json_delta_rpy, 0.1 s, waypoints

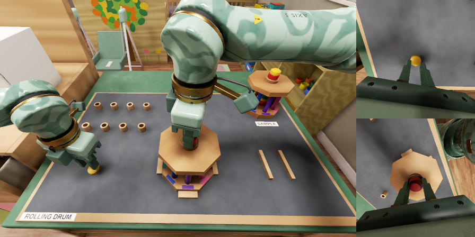R 406 -27 162, 0 -1 -100, -96 27 0, 32. L 397 242 52, 1 0 -100, -22 -98 0, 24. Base. Head 0 46. Camera 195 0 441, 69 0 -72, 0 -100 0

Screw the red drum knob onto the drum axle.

{"right": {"position": {"x": 0.6, "y": 0.3, "z": -2.2}, "rotation": {"roll": 0.0, "pitch": 0.0, "yaw": -3.6}, "grip": 0.21}, "left": {"position": {"x": 0.4, "y": -0.1, "z": 0.7}}, "base": {"forward": -0.1, "left": 0.0, "turn_left": 0.0}, "head": {"pan": 0.6, "tilt": 0.1}}
